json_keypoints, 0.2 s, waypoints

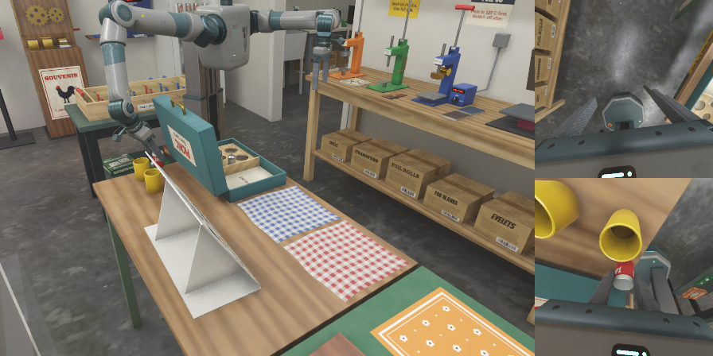R 117 -685 864, 13 45 -88, -96 28 0, 43. L 596 -90 1092, 0 0 -100, 0 -100 0, 128. Base. Camera 1106 -1729 1526, -37 79 -48, 90 43 2
{"right": {"points": [101.8, -739.1, 970.1, 147.7, -693.7, 864.2, 87.2, -676.2, 864.2]}, "left": {"points": [595.8, -90.4, 1212.2, 595.5, -164.2, 1092.0, 595.5, -16.2, 1092.3]}, "base": [0.0, 0.0, 0.000]}

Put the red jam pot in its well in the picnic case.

{"right": {"points": [55.5, -723.9, 991.6, 87.5, -679.8, 881.4, 34.9, -673.2, 881.6]}, "left": {"points": [595.3, -90.0, 1212.4, 595.2, -163.7, 1092.2, 595.2, -15.7, 1092.6]}}
